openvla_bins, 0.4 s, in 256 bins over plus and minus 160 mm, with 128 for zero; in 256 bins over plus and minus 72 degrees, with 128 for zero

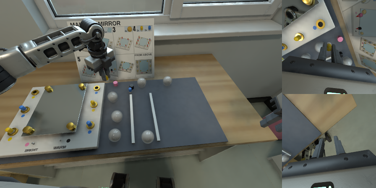R 404 96 374, 0 62 79, 93 29 -23, 30. L -163 -80 567, 0 62 78, 58 -64 51, 14. Base. Head 5 52. Camera 509, 0 -62 -79

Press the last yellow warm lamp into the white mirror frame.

128 128 128 128 128 128 70 55 132 122 128 132 132 0 128 128 128 128 128
